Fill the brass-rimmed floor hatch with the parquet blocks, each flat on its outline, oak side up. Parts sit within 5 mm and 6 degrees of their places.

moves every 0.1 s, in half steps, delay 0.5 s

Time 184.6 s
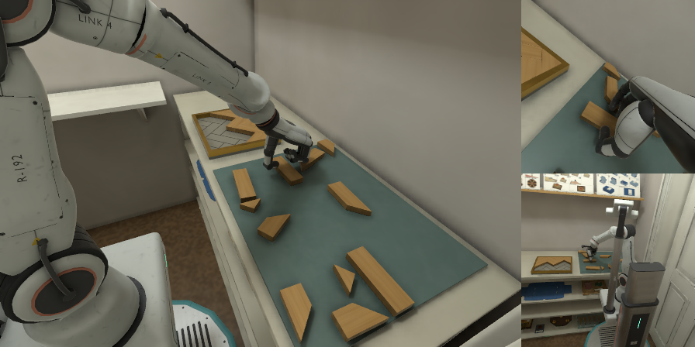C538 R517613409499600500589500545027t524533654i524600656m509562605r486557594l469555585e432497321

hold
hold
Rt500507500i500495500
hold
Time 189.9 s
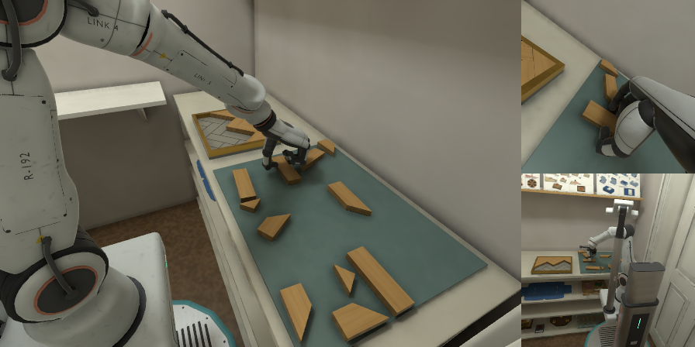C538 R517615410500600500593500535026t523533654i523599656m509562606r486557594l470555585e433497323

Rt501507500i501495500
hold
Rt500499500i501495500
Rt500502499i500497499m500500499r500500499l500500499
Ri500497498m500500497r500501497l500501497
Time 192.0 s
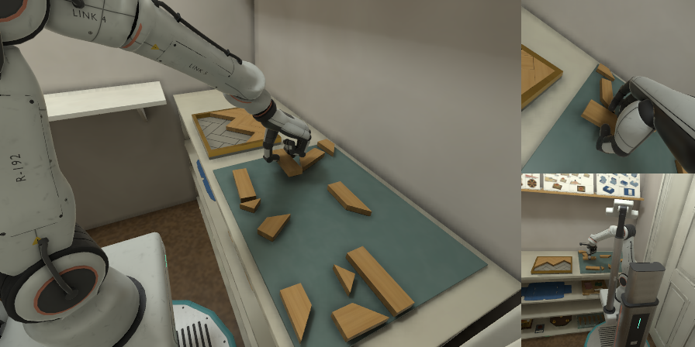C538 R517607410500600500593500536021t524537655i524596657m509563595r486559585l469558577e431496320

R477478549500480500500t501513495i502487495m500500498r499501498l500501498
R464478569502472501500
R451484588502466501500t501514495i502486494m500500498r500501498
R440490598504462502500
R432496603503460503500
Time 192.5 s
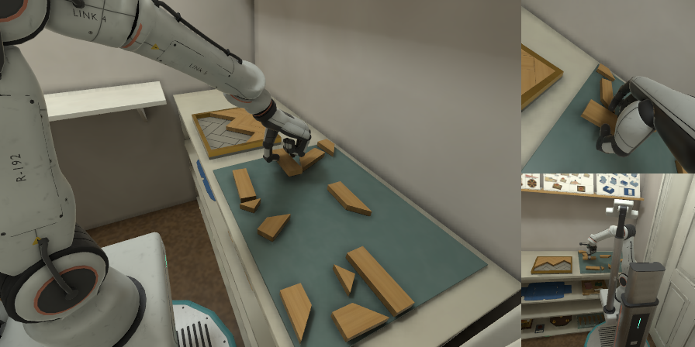C538 R516606413500600500592500539021t524537655i524596657m509563593r486559583l469558575e431496321

R425496603504460502500t501515495m500501499r500501498l500501499
R421496599506460502500
R413496597506458502500
R412496588506460502500
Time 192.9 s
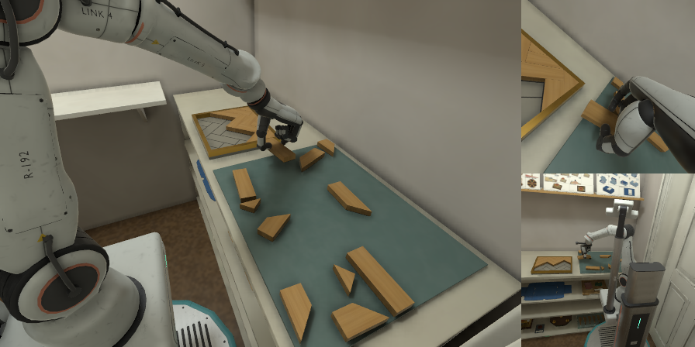C538 R508603429500600500582500557021t524537655i524596657m509563591r485560581l469559574e432498326

R417498577506466502500
R434502557505474504500
R453508539505482504500
R474514519506490502500
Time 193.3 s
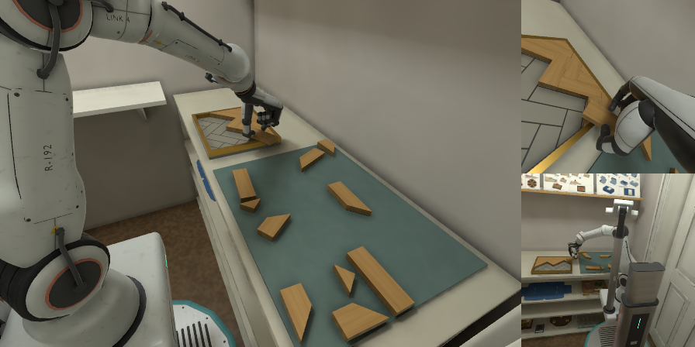C538 R492603451499600500562500579021t524537655i524596657m509564590r486561580l469560572e433501336

R489514506504496502500
R498512499
R499508497
hold
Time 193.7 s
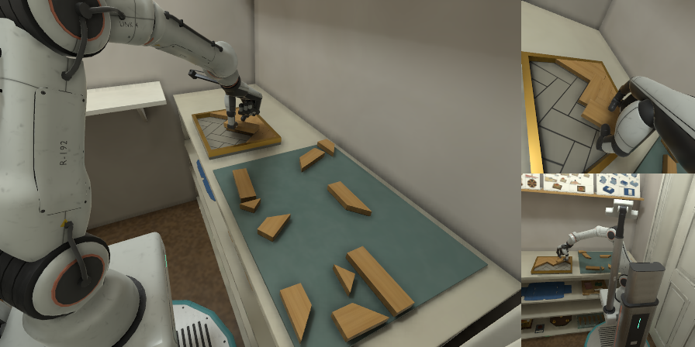C538 R476604467498600501541500591021t524538655i524596657m509564590r486561580l469560572e432505343

hold
hold
hold
R501500498502500501500
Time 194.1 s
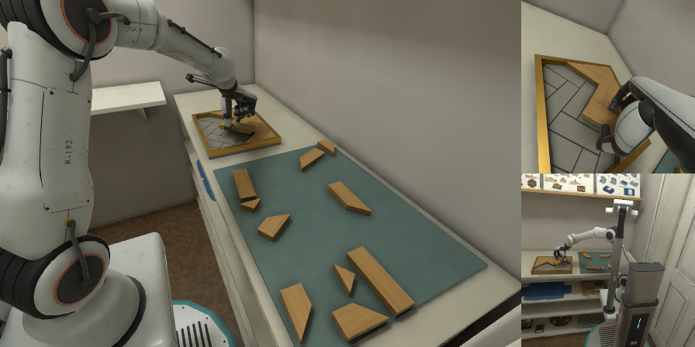C538 R473607469497600502538499592021t524538655i524596657m509564590r486561580l469560572e433505344

hold
R500504496501500503500
R499506497
R499508497
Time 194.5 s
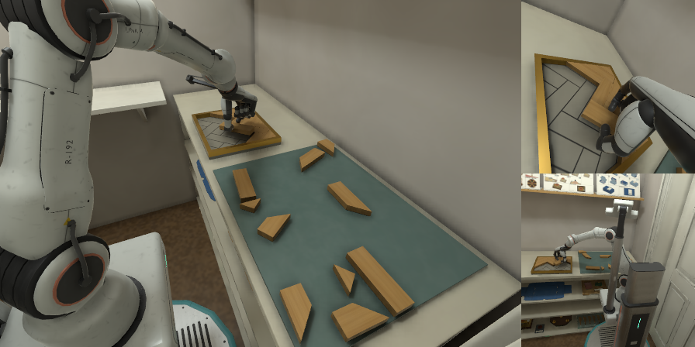C538 R473608469497600502539499592021t524538655i524596657m509564590r486561580l469560572e433505344

R499510497
R501512498
R501514498
R503510499
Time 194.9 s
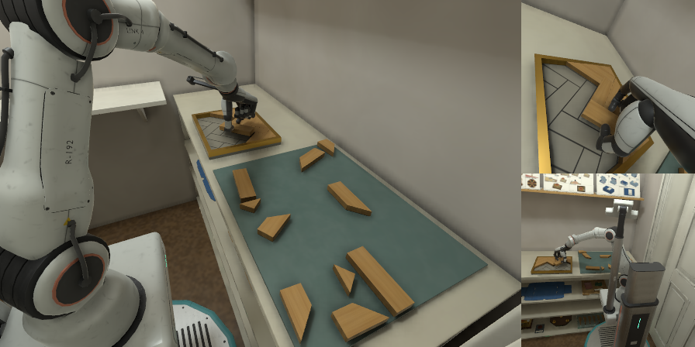C538 R473609469496600503539499592021t524538655i524596657m509564590r486561580l469560572e433505344

R503504499
R504500500
hold
hold
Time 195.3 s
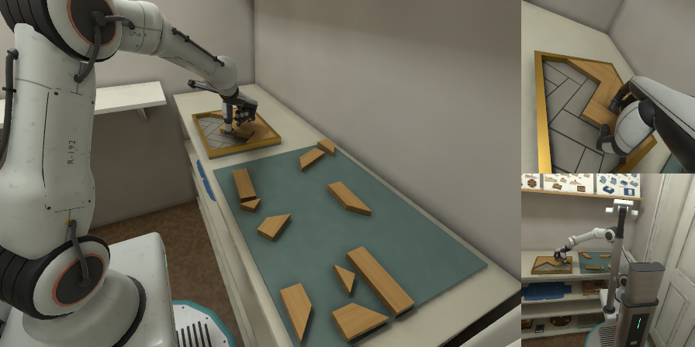C538 R473612469496600503538499592021t524538655i524596657m509564590r486561580l469560572e433506345

Rt500511496i502489496
Rt500504499i501496499
Rt500499500i500501500
Rt500498500
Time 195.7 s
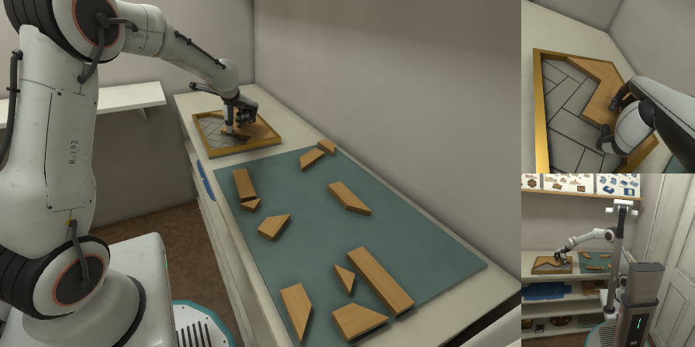C538 R474613469496600503538499592021t524537656i524596657m509564590r486561580l469560572e434507346

R501498498500498500500t499498500i499503500
Rt499497500i499503500
Rt500497500i500504500
Rt500498500i500503500
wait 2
R499496497i499501500
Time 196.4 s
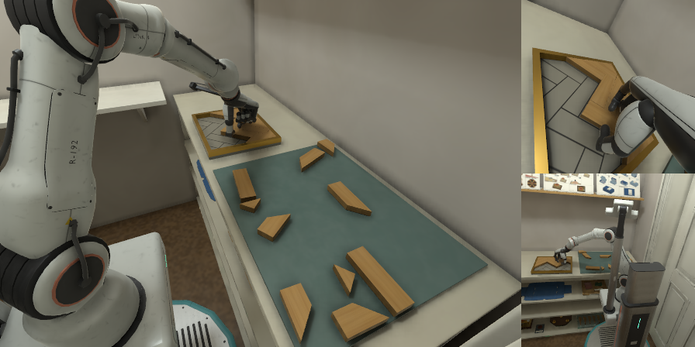C538 R474613469496600503538499593024t524535656i524597657m509564590r486561580l469560572e434507346

R499492497
R499486497m500499504r500499502l500499502
R499478497i500499500m500498509r500500505l501497507
R502474496t499500499m500497511r500498505l501498505
R515476491500494500500m500499510r500497509l501498507
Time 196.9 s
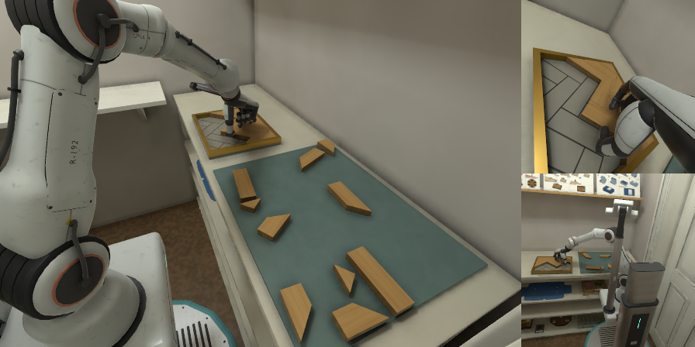C538 R474613469496600503538499593028t524533656i524601657m509564590r486561580l469560572e434507346

R532482486501486498500t500500499l500500504
R549488477501478498500m500501504r500501505
R560494471501472498500r500500503l501500502
R566498467500470500500r500500503
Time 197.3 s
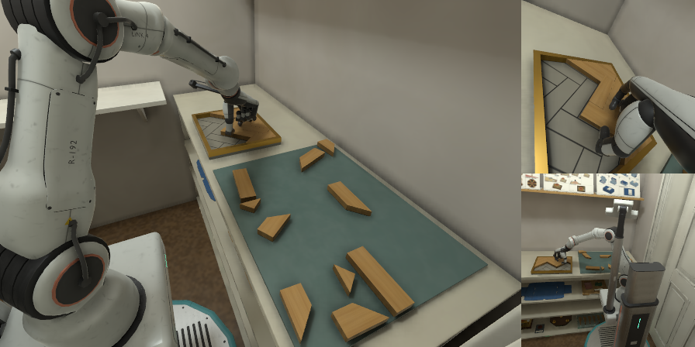C538 R474610469496600503538499593027t524533656i523601657m509562596r486560583l469557577e434506345

R574498460500466500500r500499502
R580498456500464500500l500499502
R587498448501458498500
R595498441501454498500
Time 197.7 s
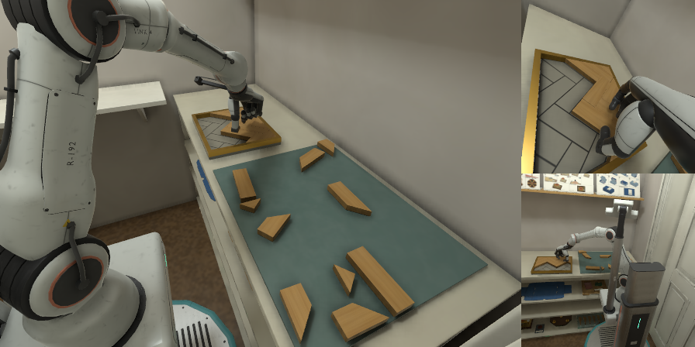C538 R484607465497600503523498597027t524533655i523600657m509562605r486558591l469557582e438506343

R599498431500450500500l501500500
R596500428498450499500l501500500
R594500423498452499500
R590500421498452499500
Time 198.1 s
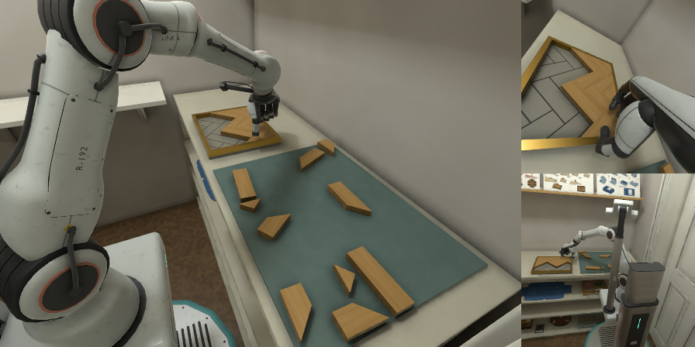C538 R499607457498600502500498600027t524533655i523600657m509562605r486557593l469556584e449510344

R580500425496456500500
R569502430494460499500
R550504443496470500500
R535510459496480500500
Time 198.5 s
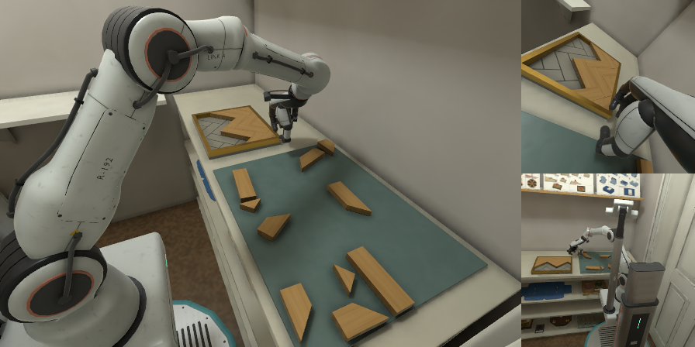C538 R520607443500600502462498593027t524533655i523600657m509562605r486557593l470556584e465520345

R517512477496488500500
R504514491
R499510497
R499506497
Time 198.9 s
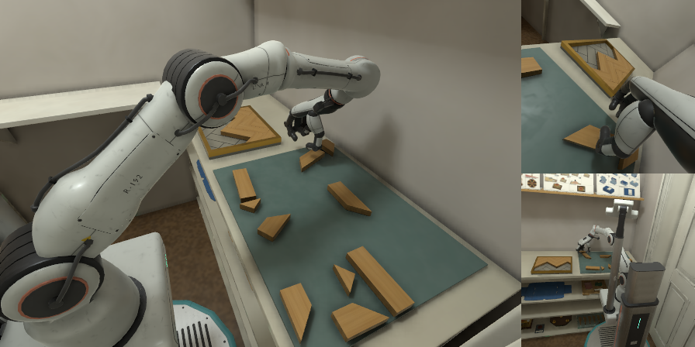C538 R537607428500600502435499576027t524533655i523600657m509562605r486557593l470556584e478534345

hold
hold
hold
hold
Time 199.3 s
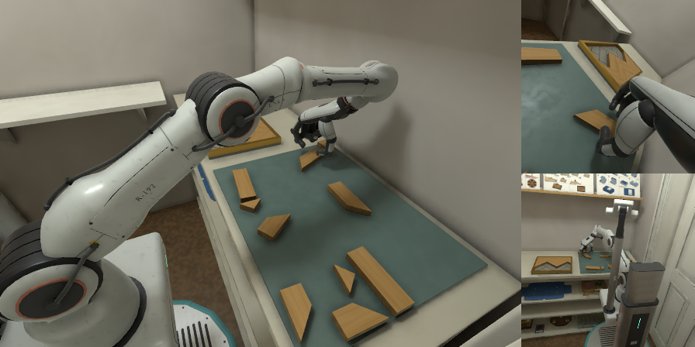C538 R540609424500600501430499571027t524533655i523600657m509562605r486557593l470556584e481538346

R497506497
R497512497
R497516497
R497518497
R497516497
R499510497
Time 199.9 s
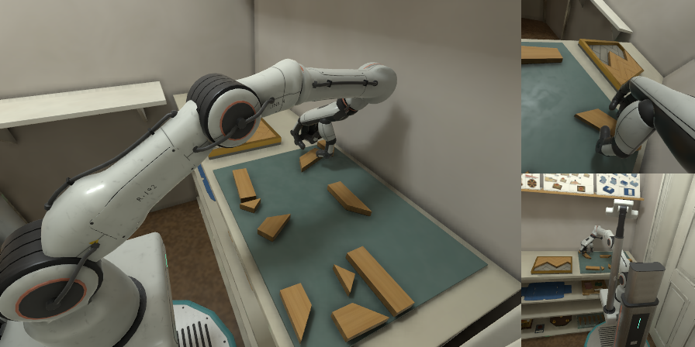C538 R540610424500600500430500571027t524533655i523600657m509562605r486557593l470556584e481538346

R499504497
R499502497
hold
hold
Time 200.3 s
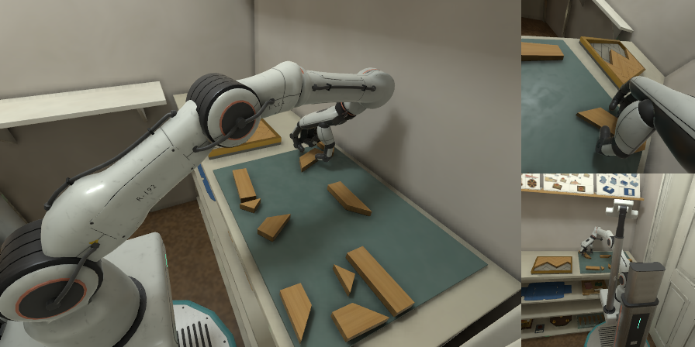C538 R540614423500600500430500571027t524533655i523600657m509562605r486557593l470556584e481538346

Rt500504500i500497500
Rt501507500i501494500
hold
Rt500499500i500499500
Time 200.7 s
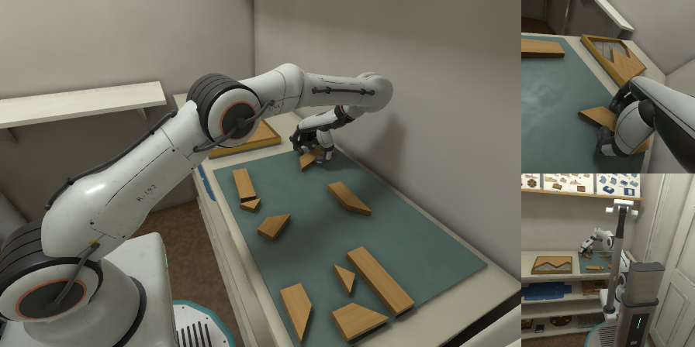C538 R540616423500600500430500571027t524533655i523600657m509562605r486557593l470556584e481538346

Rt500502499i501496498m500500499r500500499l500500499
Rm500500497r500500497l500500497
R499496497t500504499m500500496r500500496
R499492497i500496499m500500496l501501497
R499486497r500501498
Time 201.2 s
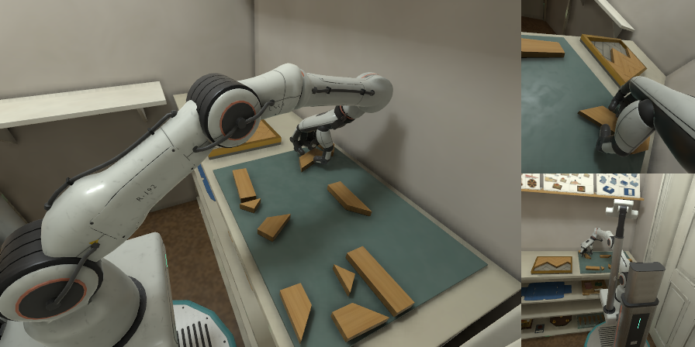C538 R540616423500600500430500571022t524536655i524597657m509562605r486557593l470556584e481538346

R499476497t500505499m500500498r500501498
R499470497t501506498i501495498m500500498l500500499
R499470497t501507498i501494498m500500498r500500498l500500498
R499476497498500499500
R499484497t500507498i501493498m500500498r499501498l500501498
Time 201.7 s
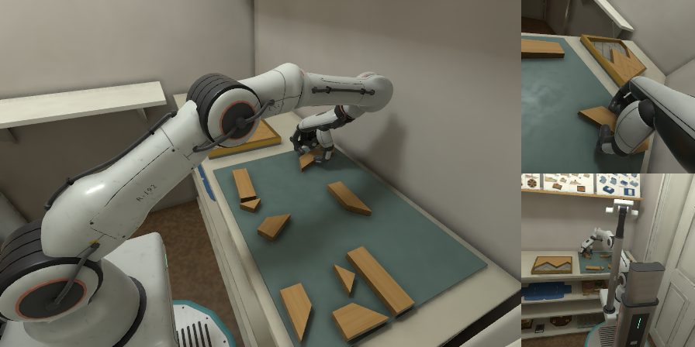C538 R539615423500600500430500571021t524536655i524595656m509562601r486557590l470556581e481538346

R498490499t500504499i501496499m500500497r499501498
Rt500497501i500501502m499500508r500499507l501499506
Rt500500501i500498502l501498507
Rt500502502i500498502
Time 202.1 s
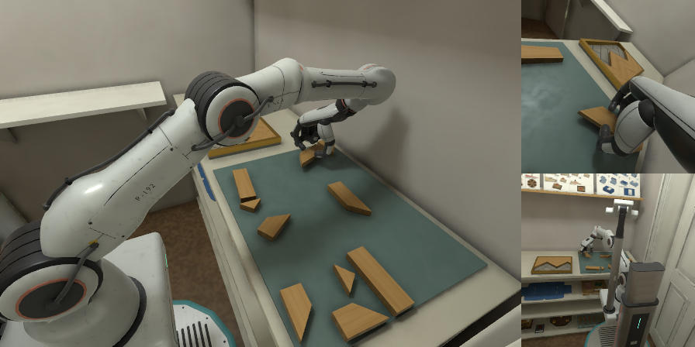C538 R540609423500600500430500571015t525540654i525592655m509562598r486558588l470557579e481537346

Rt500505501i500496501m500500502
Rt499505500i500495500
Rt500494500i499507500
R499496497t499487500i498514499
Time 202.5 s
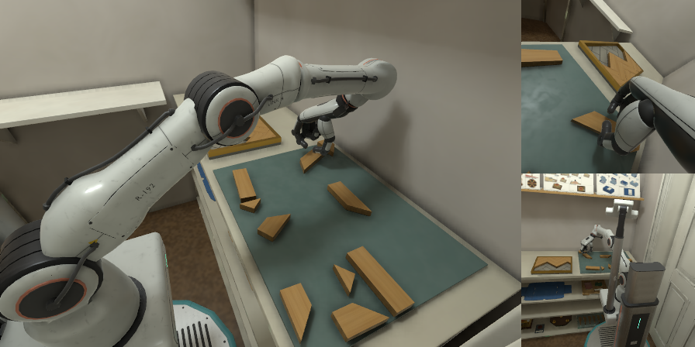C538 R540608424500600499430501571011t525543654i525589656m509562601r486557590l470556581e481538346

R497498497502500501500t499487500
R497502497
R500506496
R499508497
